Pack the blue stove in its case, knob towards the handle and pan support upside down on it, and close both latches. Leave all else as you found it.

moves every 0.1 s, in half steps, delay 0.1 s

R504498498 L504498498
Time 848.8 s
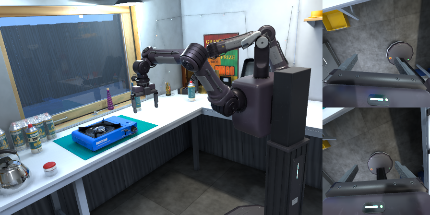C518 R557599628500600500587500550110e639522597 L468598546500600500587500550110e527531499

B502502501
B508506502
R500500500 B515512505
B523519507
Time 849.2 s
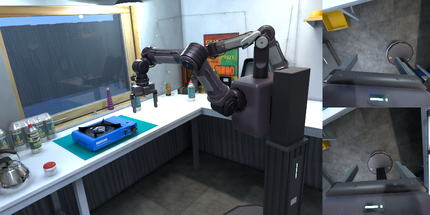C518 R553598628500600500586500550110e634522599 L465598546500600500586500550110e523531500

B530525510
B536530511
B541534513
B545537515
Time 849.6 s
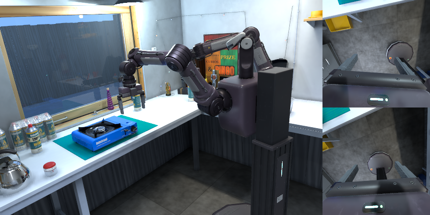C518 R531599633500600500585500553110e613522606 L445598548500600500585500553110e506531503

B548540516
L502498500 B551542516
B552543517
B552543517
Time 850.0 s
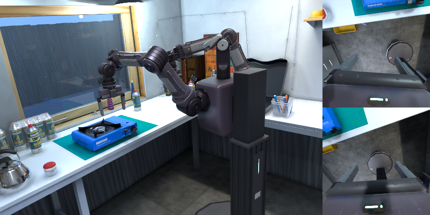C518 R499599638500600500582500558110e583522615 L418598549500600500582500558110e481531507

B551543516
B549541516
B546538515
B542534514
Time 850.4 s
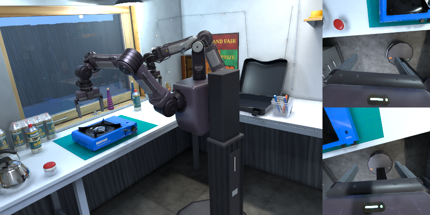C518 R467599641500600500579500562110e553522623 L390599548500600500579500562110e456531510

B537530512
B531525510
B524520508
B517514506
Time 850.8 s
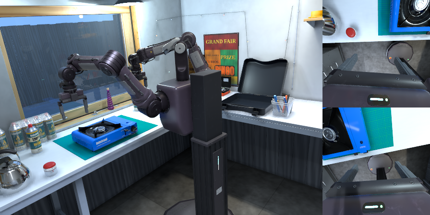C518 R447599643501600500577500564110e534522627 L373599548501600500577500564110e440531511

B510508503
hold
hold
hold
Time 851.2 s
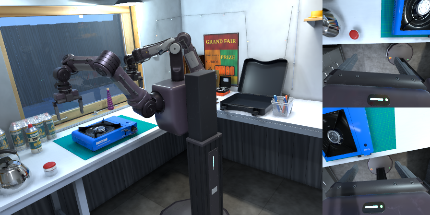C518 R444598643500600500577500564110e530522628 L371598547500600500576500564110e437531511

hold
hold
hold
hold
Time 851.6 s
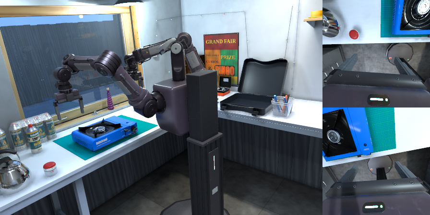C518 R444599643500600500577500564110e529522628 L370599547500600500577500564110e437531511

hold
R513502507500526500500
R523508514502556500500
R530512521502580500500
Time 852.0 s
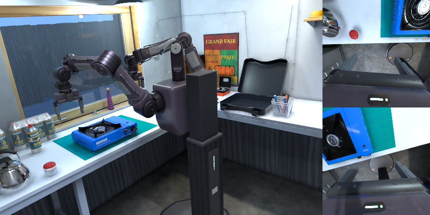C518 R446600645501600500588499548110e531522629 L370598547500600500577500564110e437531511

R534512527504596502500e509510551
R537514530504604502500e501522576
R541514530504606500500e499530580
R544514528502608498500
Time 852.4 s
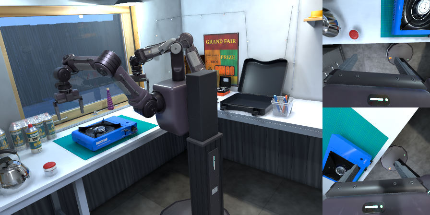C518 R453603651500600502596500473110e533526644 L370598547500600500577500564110e437531511

R542514528502608496500
R542514526502608496500e507512531
R542514526502608496500e514508523
R542514528502608496500e516508522
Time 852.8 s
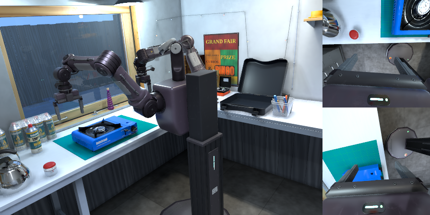C518 R462606657505600502545499411110e536529652 L370598547500600500576500564110e437531511

R540516526502608496500e518506520
R540516526500608498500e522508522
R540514526498608498500e526510522
R540514526498608496500e527516531
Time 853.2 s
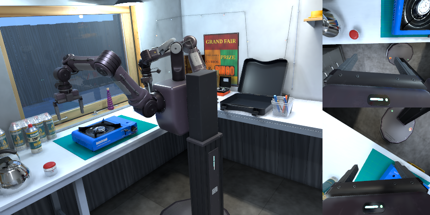C518 R470610663507600496466499406110e542531657 L370598547500600500577500564110e437531511

R540514526498608496500e531520535
R538514526498608498500e539518530
R538514526498608498500e546520528
R536514523496608500500e549528535
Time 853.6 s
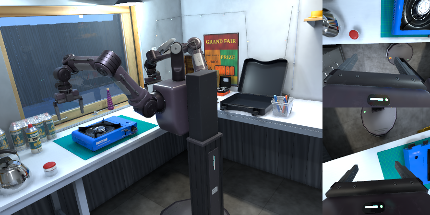C518 R478613668503599490408499461110e552535664 L370598547500600500577500564110e437531511

R536516525496608500500
R536514527496608500500e553536533
R535514529496608500500e557526517
R536514527498608502500e559528513
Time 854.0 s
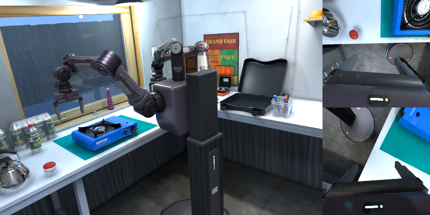C518 R485616675494599488409499541110e565542671 L370598548500600500577500564110e437531511

R536514527498608502500e559536515
R535514529498608504500e553538515
R535514531498608504500e549536510
R537514532498608504500e544534506
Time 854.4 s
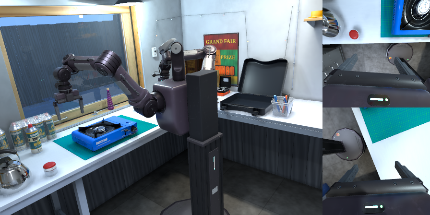C518 R493620681484599496468499595110e578550674 L371598547500600500576500564110e437531511

R537514532500608502500e536528503
R537514532500606502500e528524503
R535512529500598504500e520520502
R528510523500578504500e512512501
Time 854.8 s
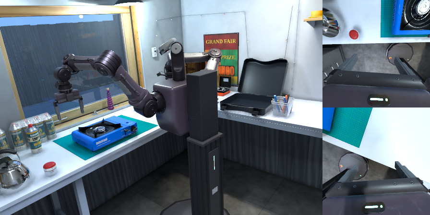C518 R500623688483598508544500590110e585556674 L371598547500600500577500564110e437531511

R521506516500556502500
R511502507500530500500
R506500501
hold
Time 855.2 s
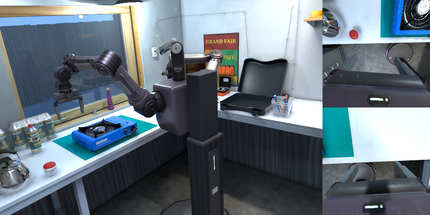C518 R503624690486598513567500575110e586557674 L370598547500600500577500564110e437531511

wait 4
R504498498
hold
hold
hold
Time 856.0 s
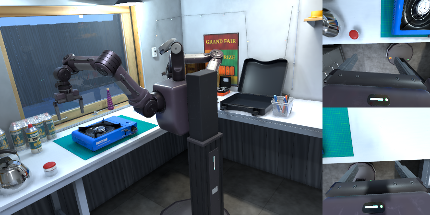C518 R503624690486598513566500575110e586557674 L371598547500600500577500564110e437531511

L502500498
L500502496
L501504494502498500500
L499508490506496501500
L497514486508494501500
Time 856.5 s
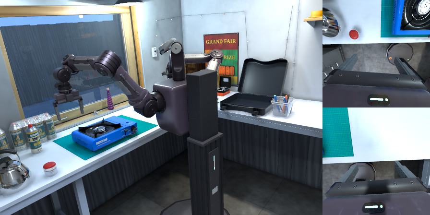C518 R503624690486598513566500575110e586557674 L370599547500600501576499565110e437533509

L497520484508492499500
L497524486510492499500
L495530488512492499500
L495538489514492497500
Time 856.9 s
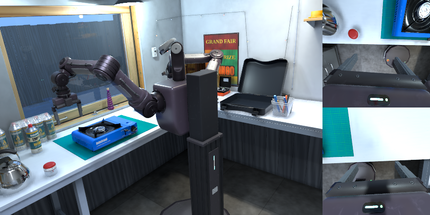C518 R503624690486598513566500575110e586557674 L369604544501600508572494569110e435538502

L497544494516490497500
L496548502516490497500e482558454
L499552512518492498500e478564458
L500556526518494496500e475568464
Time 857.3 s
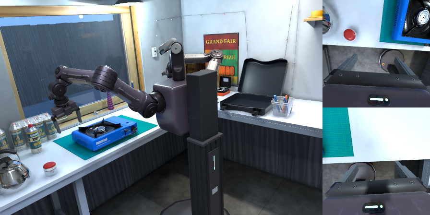C518 R503624690486598513566500575110e586557674 L368614543502598521567483573110e432550492

L500558540520494496500e471574469
R502500500 L503558556520496496500e468578475
L507554575520500496500e461582486
L512548591522502496500e458584496
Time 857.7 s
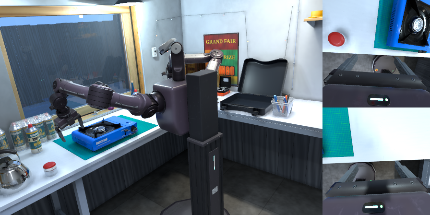C518 R503624690486598513566500575110e586557674 L367628554505593536563470571110e425567487

L516540608522504496500e455582508
L521530620522506498500e452578522
L530518629520508500500e451570530
L536504632520510500500e448562543
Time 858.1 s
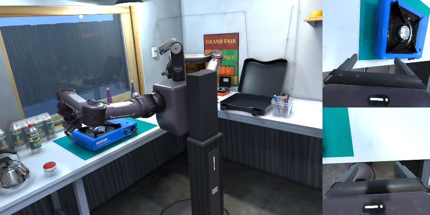C518 R503624690486598513566500575110e586557674 L371636578509586550565457563110e415584490

L543496628518512500500
L547490621514514499500
Re496500502 L553490607510514499500e456524560
L552490593506516499500e463508559
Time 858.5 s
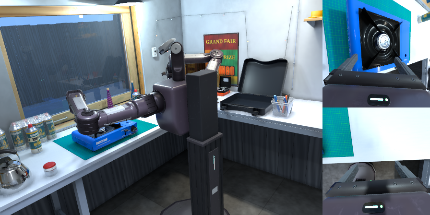C518 R503624690486598513566500575110e586557674 L380636606515580559570449551110e405592502

L551488581504516500500e467498557
L548492567500516502500e473490556
L543494552496516502500e475480554
L540496544492514503500e479472556
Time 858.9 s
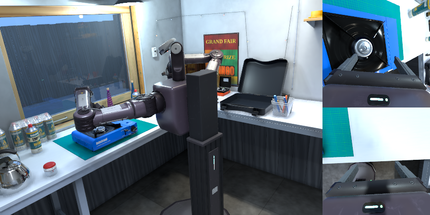C518 R503624690486598513566500575110e587558674 L391634623522579557576449541110e399590514

L535498533488512505500e483462557
L528498523485510509500e488456549
L521498514485508511500e492456541
L512498505485504511500e498452540
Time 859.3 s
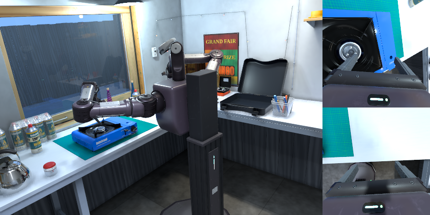C518 R503624690486598513566500575110e587558674 L398634630522585547581457539110e396581525

L502496498483502512500e501450534
L495494493483500514500e505448535
L489492489485500515500e509446529
L483488486485498515500e512448523
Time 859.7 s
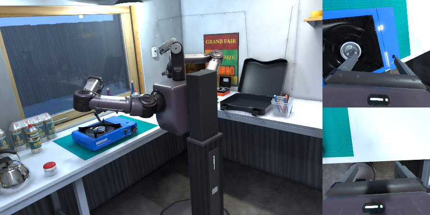C518 R503624690486598513566500575110e587557674 L397633629514592536585470543110e398570531

L480486482485494515500e514450521
L476486480487494515500e516454518
L474484480489494515500e517456514
L474482480491492513500e517460512
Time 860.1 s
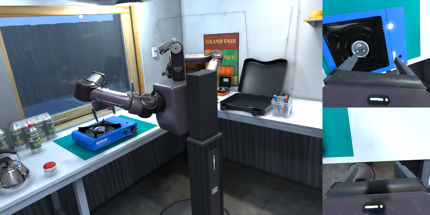C518 R503624690486598513566500575110e587558674 L392631626503597526586485548110e401560534

L476482480491492513500e517466510
L478484480493494511500e515472509
L480484482493494509500e513474507
L483486484495496508500e511478507
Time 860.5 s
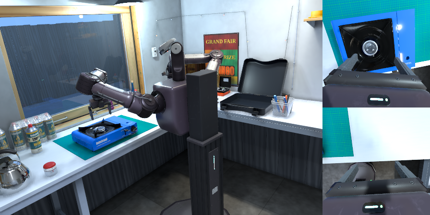C518 R503624690486598513566500575110e587557674 L386627622493598520584495553110e405553534

L489490487497496506500e510484505
L493492491498496504500
hold
L500498498
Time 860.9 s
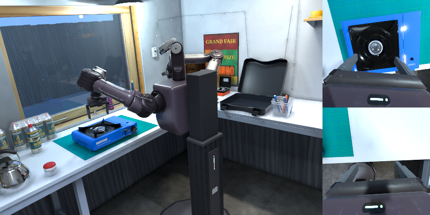C518 R503624690486598513566500575110e587558674 L384625620488598517583500556110e406551534

hold
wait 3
L502498496
hold
L502498496
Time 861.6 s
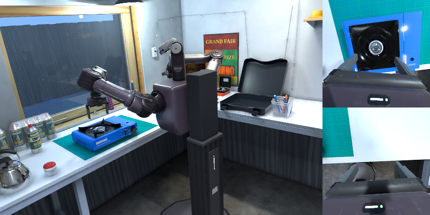C518 R503624690486598513566500575110e587558674 L384625619488598517583500556110e406551534

hold
L502498498
L502500498500500500474
L500516502
L497538506
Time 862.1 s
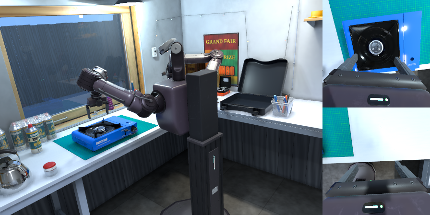C518 R503624690486598513566500575110e587558674 L384627620489598517583500556110e406551534

L493558509
L491568511e474544518
L493566511e470552515
L493556507e478540516
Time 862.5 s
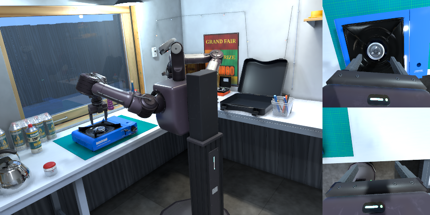C518 R503624690486598513566500575110e587558674 L382641622489598517583500556084e401559538

L495544506e487528513
L497536506e487532511
L497530506e489526509
L498528504e495512514
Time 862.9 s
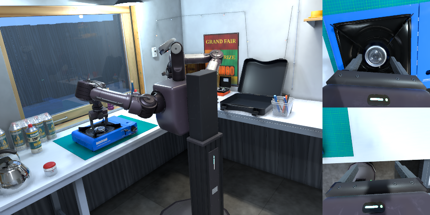C518 R503624690486598513566500575110e587558674 L381649624489598517583500556084e398566540

L500518502
hold
L502498498
hold
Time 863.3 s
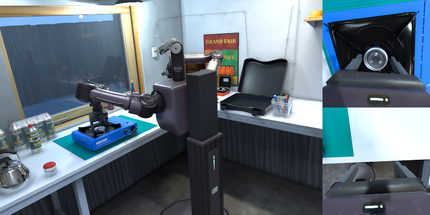C518 R503624690486598513566500575110e587558674 L381652624489598517583500556084e398566541

L500498498500500500460
L500498498500500500460
L502498498500500500460
hold
L502498498500500500460
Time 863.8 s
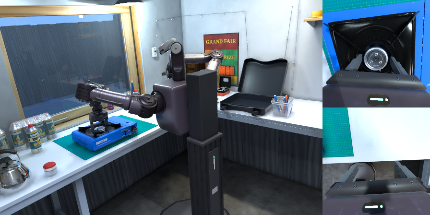C518 R503624690486598513566500575110e587558674 L381652624488598517583500556069e398566541

L504498500502500500490
L504498500502500500490
L504498500500502500490
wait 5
L504484500
L504466500
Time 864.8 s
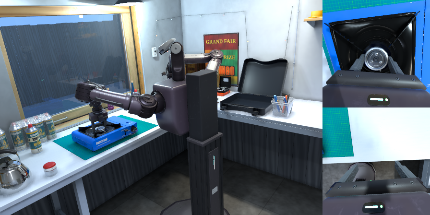C518 R503624690486598513566500575110e587558674 L380652624488598517583500556068e398566540

L504442500
L504430502
L504438498
L504464498504498498500
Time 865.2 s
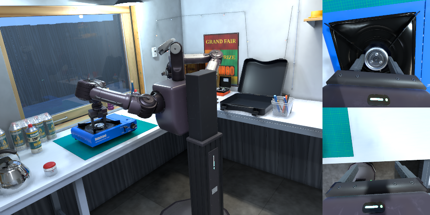C518 R503624690486598513566500575110e587558674 L381643624488598516583501555068e399563540

hold
hold
hold
L504488498504500496500
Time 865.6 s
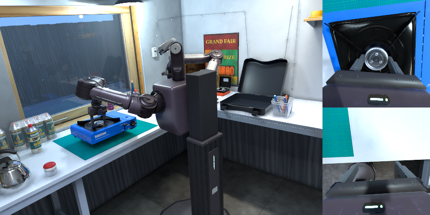C518 R503624690486598513566500575110e587558674 L380641624488598516583501556068e399563540

L506486499
hold
hold
L504488500
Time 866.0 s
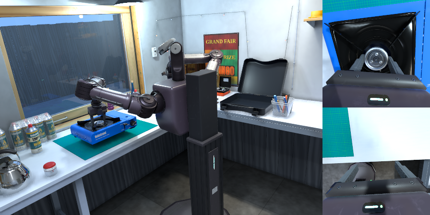C518 R503624690486598513566500575110e587558674 L381641624488598517583500556068e399563539

hold
hold
R504494498 L504484498
R504486498e496484502 L504476498e502480504
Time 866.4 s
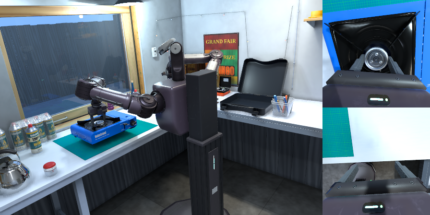C518 R503624690486598512566500575110e587558674 L381641624489598517583500556068e399563539

R502474498e496470502 L504464498504500498500e502468504
R502464498e494460501 L504452498e500462502
R504456496e494458501 L504446496e500460504
R504446498e494454499 L504436498e501454506
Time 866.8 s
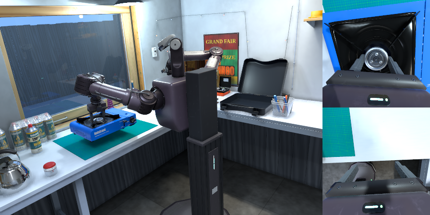C518 R503616690486598513566500575110e587550674 L380633624488598517583500556068e400555539

R504448498e494456499 L506438499e501456506
R504456498e494458501 L504444498e499460506
R504460498e494458501 L504450498e499462506
R502462498e494460501 L504452498e499462506
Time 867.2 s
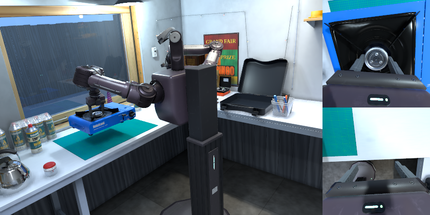C518 R503606690486598513566500575110e587541673 L381623624488598517583500556068e400545539

R502464498e494462503 L504454498e499464506
R504464498e496462504 L504454498e499464506
R504460498e496460502 L504450498e499462506
R504460498e496458502 L506448499e500462504
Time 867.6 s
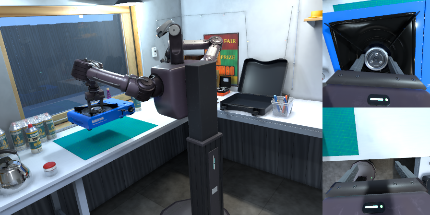C518 R503598690486598513566500575110e587533674 L380615624488598517583500556068e400537539

R504458498e494458501 L506448497e500460504
R504460496e496460502 L504452496e499460506
R504460496e494460501 L504450498e499462506
R504464498e494460503 L504452498e499462506
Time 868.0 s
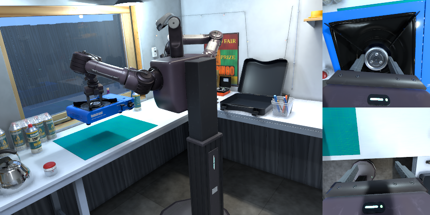C518 R503589690486598513566500575110e587524673 L380606624488598517583500556068e400529539

R504460498e494458503 L504450498e499460506
R504456498e494456501 L506446499e499458506
R504458498e494456501 L506446499e499460506
R504458498e494458501 L506448497e499460506
